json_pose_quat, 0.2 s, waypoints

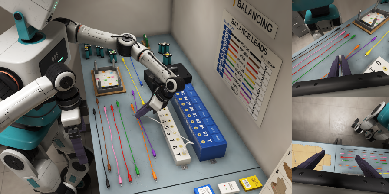R 379 -300 273, 8 3 -100, -42 91 0, 128. L 450 102 59, -61 4 -79, 7 100 0, 10. Base. Camera 730 -879 982, -19 75 -63, 97 25 0
{"right": {"position": [0.379, -0.300, 0.273], "rotation": [0.043, -0.217, 0.975, 0.008], "gripper": 0.128}, "left": {"position": [0.450, 0.102, 0.059], "rotation": [0.324, -0.032, -0.945, -0.011], "gripper": 0.010}, "base": [0.000, 0.000, 0.000]}

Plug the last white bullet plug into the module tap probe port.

{"right": {"position": [0.380, -0.300, 0.273]}, "left": {"position": [0.487, 0.079, 0.085], "rotation": [0.211, -0.037, -0.977, -0.013], "gripper": 0.001}, "base": [-0.001, 0.000, 0.000]}
